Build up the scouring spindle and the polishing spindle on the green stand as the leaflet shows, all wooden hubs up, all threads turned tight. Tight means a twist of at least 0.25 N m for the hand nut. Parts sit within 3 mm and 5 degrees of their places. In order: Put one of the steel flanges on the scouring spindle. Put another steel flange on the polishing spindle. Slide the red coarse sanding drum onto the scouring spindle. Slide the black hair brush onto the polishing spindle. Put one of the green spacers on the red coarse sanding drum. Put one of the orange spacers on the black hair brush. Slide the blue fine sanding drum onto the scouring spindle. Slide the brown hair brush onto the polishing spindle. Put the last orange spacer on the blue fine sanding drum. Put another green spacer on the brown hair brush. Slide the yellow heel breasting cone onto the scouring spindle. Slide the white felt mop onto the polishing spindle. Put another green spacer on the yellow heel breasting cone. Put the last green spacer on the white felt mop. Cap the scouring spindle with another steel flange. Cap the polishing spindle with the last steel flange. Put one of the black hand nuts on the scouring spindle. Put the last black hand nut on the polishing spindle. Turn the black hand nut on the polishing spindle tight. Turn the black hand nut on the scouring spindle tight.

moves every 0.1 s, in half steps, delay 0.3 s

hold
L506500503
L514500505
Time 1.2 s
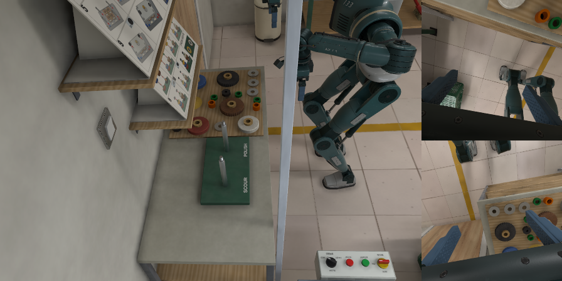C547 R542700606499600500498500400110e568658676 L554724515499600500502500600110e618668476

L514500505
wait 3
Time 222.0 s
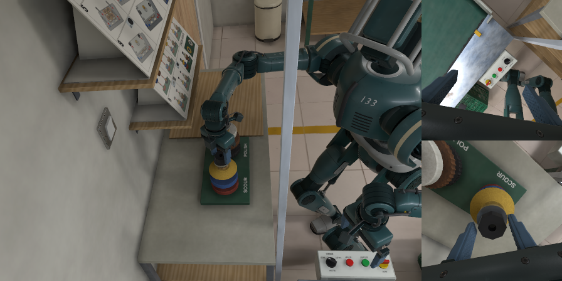C547 R477728442500600500576500435052e504686511 L564724355499600500463500593110e639669341

R500500502502602500490
R500500500502606500490
R500500500502606500500
R500500502502604500500e500490498
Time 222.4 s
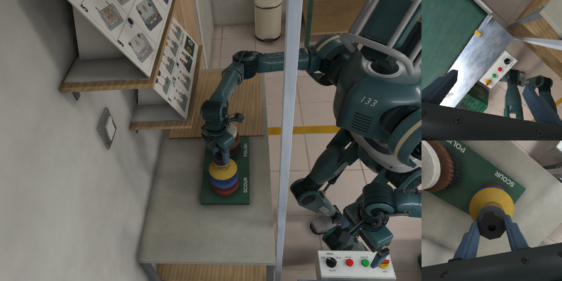C547 R477728442500600499559499419040e504686511 L564724355499600500463500593110e639669341

R500500502502604500500
R500500502502606500500
R500500500502606500500
R500500500502604500500
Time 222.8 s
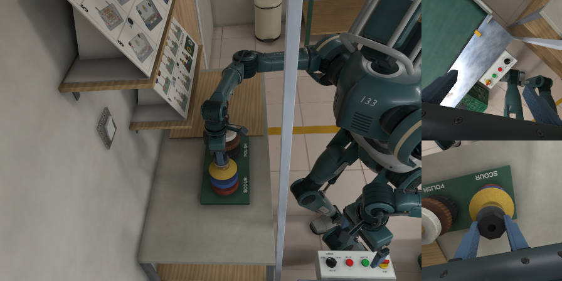C547 R477728442500600499484499401040e504685512 L564724355499600500463500593110e639669341

R498500500502604500500
R498500500502606498500
R498498502502606498500
R500498500502606498500
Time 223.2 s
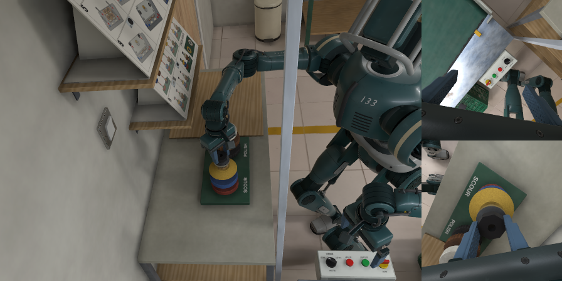C547 R477728442499600499418499442040e504684512 L564724355499600500463500593110e639669341

R500498500502606498500
R498498500502604498500
R498498500502604498500
R498498500500606500500
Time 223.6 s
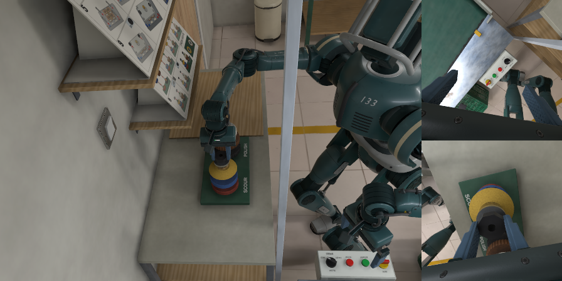C547 R477728442499600499402499518040e504684512 L564724355499600500463500593110e639669341

R498498500500606500500
R498498500500598500500
R498498500500562500500
hold
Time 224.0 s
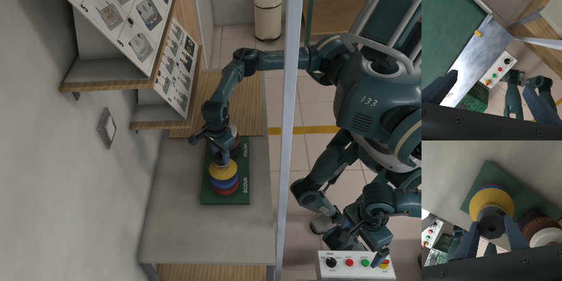C547 R477728442500600500443500582040e504683512 L564724355499600500463500593110e639669341

hold
hold
R498498502500500500513
R498498502500492500500
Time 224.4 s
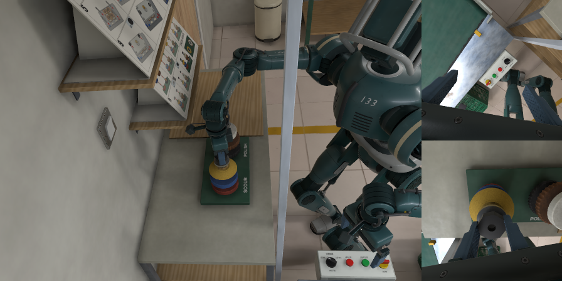C547 R477728442500600500487500599040e505683512 L564724355499600500463500593110e639669341

R498498500500454500500
R500500500500416500500
R502500500500398500500
R502500500500394498500
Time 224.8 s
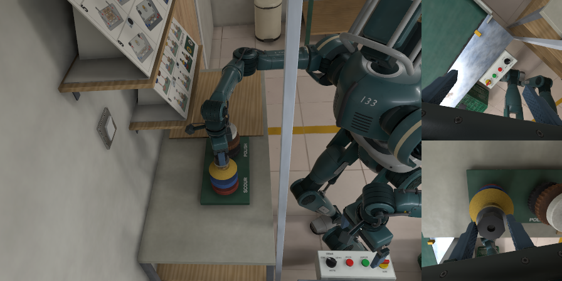C547 R477728442499600499481500598053e505683512 L564724355499600500463500593110e639669341

R500500500500394498500e500498496
R500500498500396500500
R500500498498396500500
R500500500498396500500
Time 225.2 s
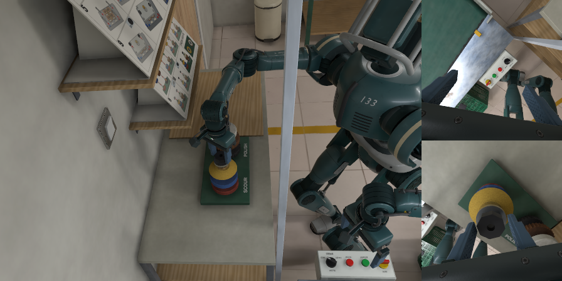C547 R477728442500600500418500558053e504684512 L564724355499600500463500593110e639669341

R500500502500396500500
R500500500500394500500
R500500498500394500500
R500502500500396500500
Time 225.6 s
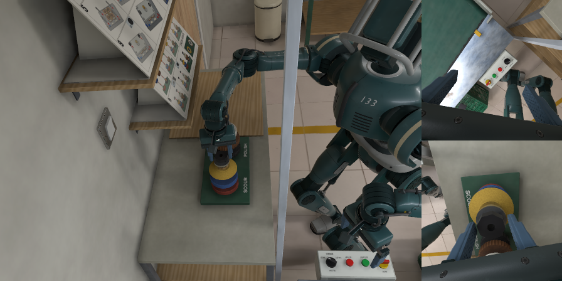C547 R477728442500600500401500483053e504684511 L564724355499600500463500593110e639669341

R500502500500396500500
R500500500500394500500
R500498500500394498500
R500500500500396498500
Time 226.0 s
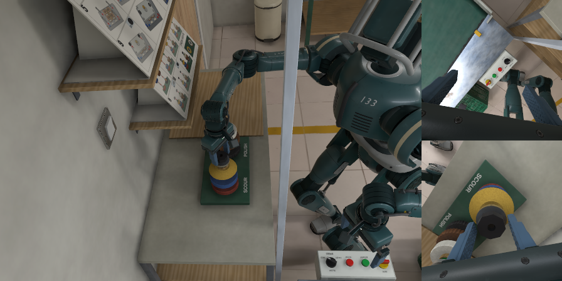C547 R477728442500600500443500418053e504684511 L564724355499600500463500593110e639669341

R500500500498396500500
R500500500498396500500
R500500500500396500500
R500500500500402500460
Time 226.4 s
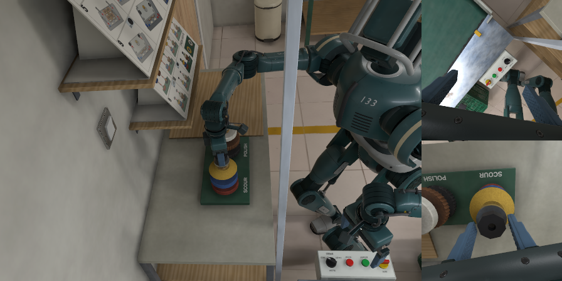C547 R477728442500600500519500402053e504685511 L564724355499600500463500593110e639669341

R500500500500440500460
R500500500500486500460
R500500502500542500460
R500500502502584500500
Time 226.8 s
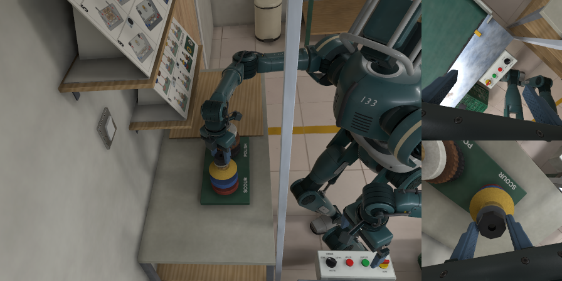C547 R477728442500600500579500439042e504686511 L564724355499600500463500593110e639669341

R500500502502602500500
R500500502502606500500
R500500502502606500500
R500500502502604500500e502488502
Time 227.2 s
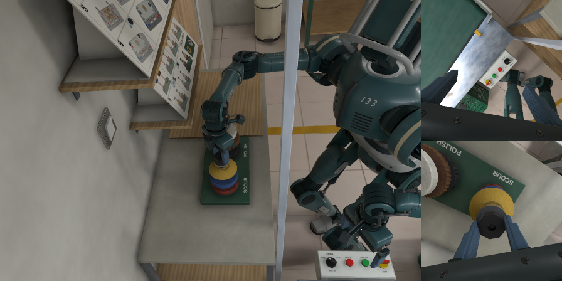C547 R477728442500600500551500414040e504686511 L564724355499600500463500593110e639669341

R500500500502604500500
R500500500502606500500
R500500500502606500500
R500500500502604500500
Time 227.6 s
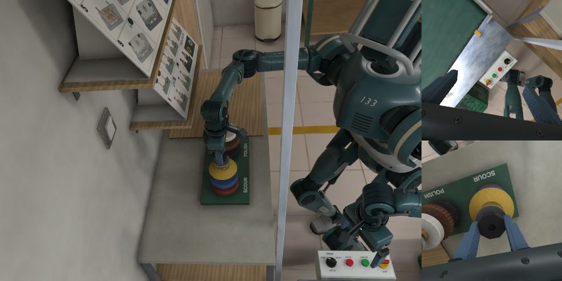C547 R477728442500600499474499403040e504685512 L564724355499600500463500593110e639669341

R500500500502604498500
R500498500502606498500
R500498500502606498500
R498498500502606498500
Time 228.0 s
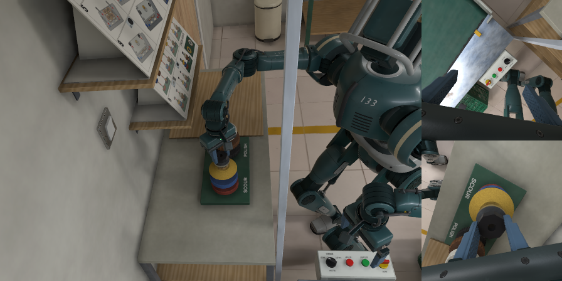C547 R477728442499600499413499450040e504684512 L564724355499600500463500593110e639669341

R498498500502604498500
R498498500502604498500
R498498500502606498500
R498498500500606500500
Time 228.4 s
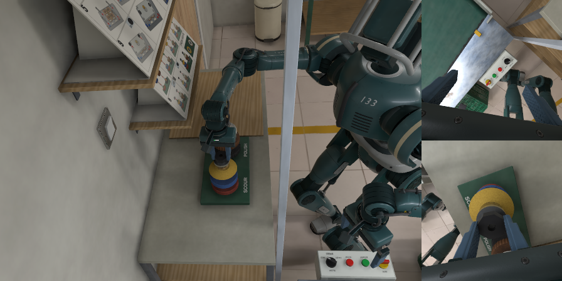C547 R477728442499600499404499527040e504683512 L564724355499600500463500593110e639669341

R498498500500606500500
R498498500500598500500
R498498500500562500500
hold
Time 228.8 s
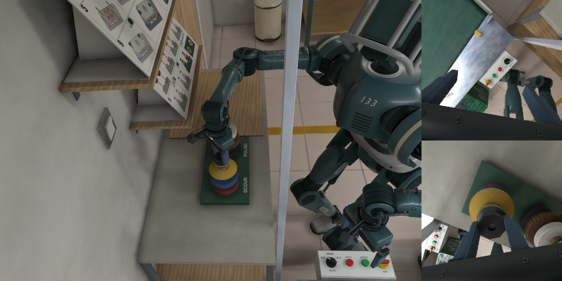C547 R477728442500600500452500588040e505683512 L564724355499600500463500593110e639669341

hold
hold
R498498500500500500513
R498498500500492500500
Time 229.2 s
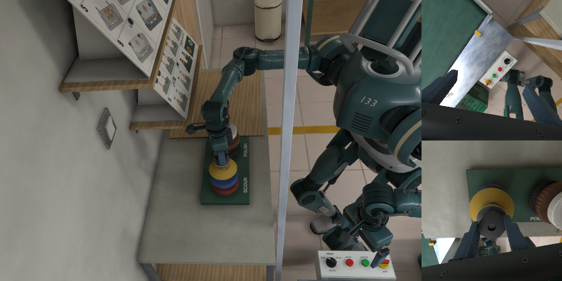C547 R477728442500600500487500599040e505682512 L564724355499600500463500593110e639669341

R500498500500452498500
R500500500500410500500
R500502500500392500500
R500500500500390500500
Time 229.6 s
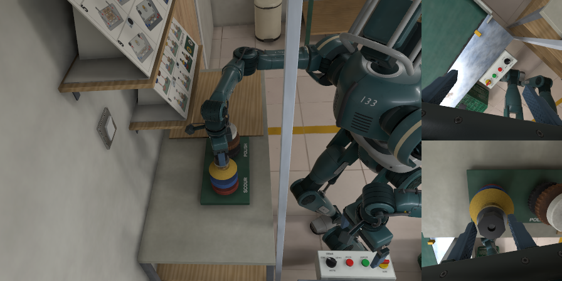C547 R477728442500600500481500598053e505682512 L564724355499600500463500593110e639669341

R500500500500390500500
R500500500500390500500
R502500500500390500500
R500500500498390500500
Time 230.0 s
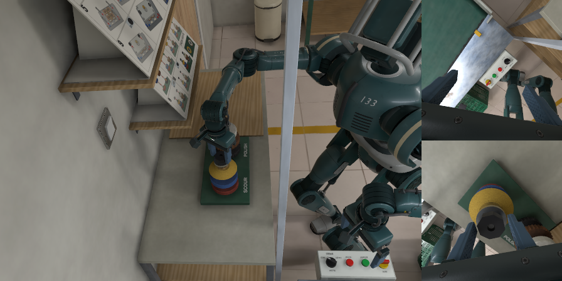C547 R477728442500600500416500555053e505683511 L564724355499600500463500593110e639669341

R500500500500390498500
R500500500500390500500
R500500500500390500500
R500500500500390500500
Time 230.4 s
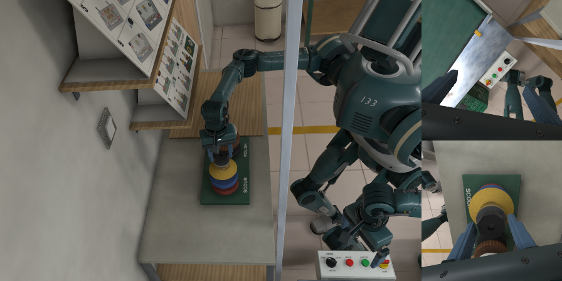C547 R477728442500600500403500475053e504684512 L564724355499600500463500593110e639669341

R500500500500390498500
R500500500500390498500
R500500500498390500500
R500500500498390500500
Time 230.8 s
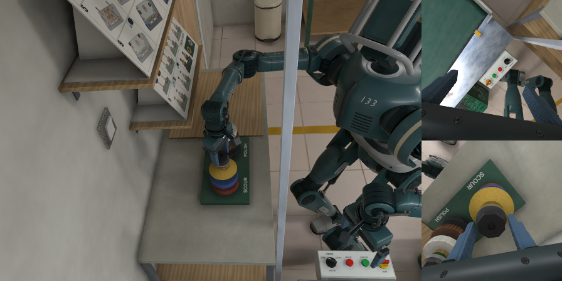C547 R477728442500600500453500412053e504685511 L564724355499600500463500593110e639669341

R500500500500390500500
R500500500500396500460
R500500500500436500460
R500500500500486500460
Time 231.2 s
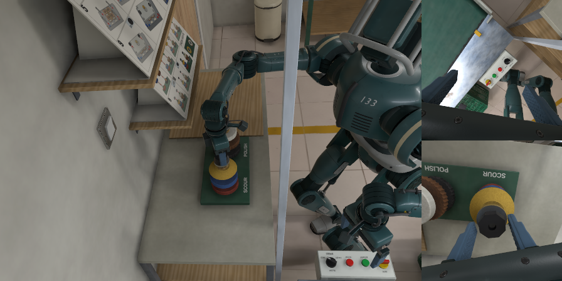C547 R477728442500600500534500406053e504686511 L564724355499600500463500593110e639669341

R500500500500544500460
R500500502500588500490
R500500502502608500490e502488502
R500500500502610500490
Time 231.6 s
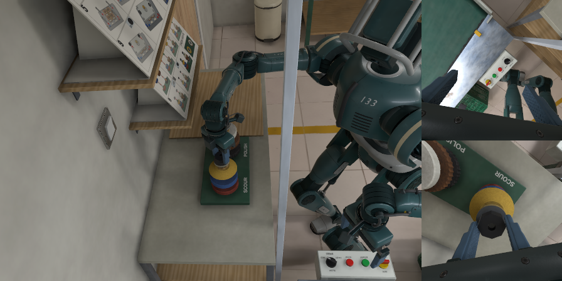C547 R477728442500600500562500422042e504686511 L564724355499600500463500593110e639669341

R500500500502610500500
R500500500502610500500
R500500502502610500500
R500500502502612500500
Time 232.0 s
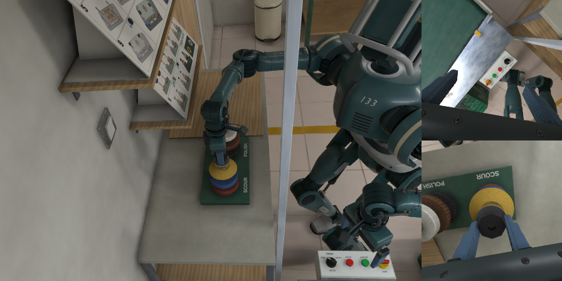C547 R477728442500600499488499401042e504684511 L564724355499600500463500593110e639669341

R500500500502612500500
R500500500502610500500
R500500500502610498500
R498500500500610500500
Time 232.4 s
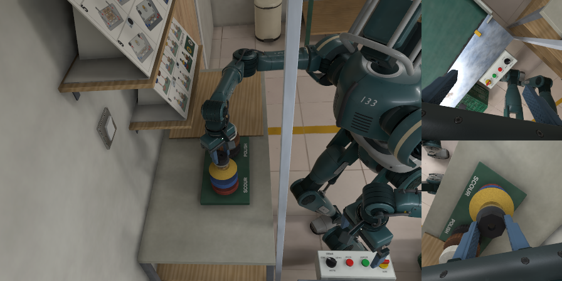C547 R477728442499600499418499442042e504684512 L564724355499600500463500593110e639669341

R498498500500610500500
R498498500500612500500
R498498500500612500500
R498498500500610500500
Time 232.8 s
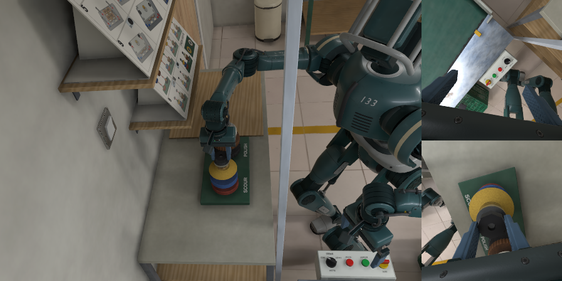C547 R477728442500600500402500521042e504683511 L564724355499600500463500593110e639669341

R498498500500610500500
R498498500500604500511
R498498500500564500500
R500500500502514500500
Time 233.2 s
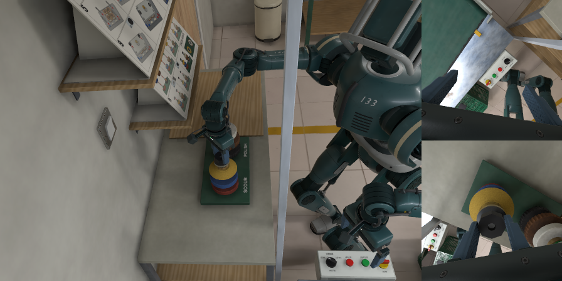C547 R477728442500600500450500587042e505683512 L564724355499600500463500593110e639669341

R500500500500456500500
R500500500500412500500
R500500502500392500500
R500500500500390500500
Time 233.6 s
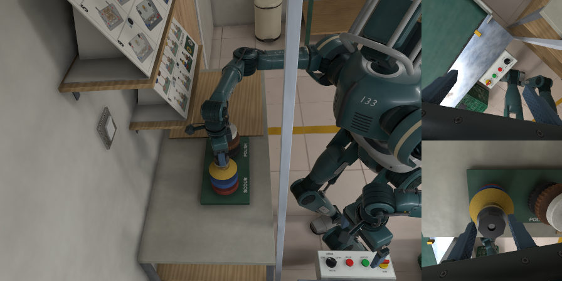C547 R477728442500600500481500598053e505682511 L564724355499600500463500593110e639669341

R500500500500390500500
R502500500498390500500
R502500500498390498500
R500500500500390500500
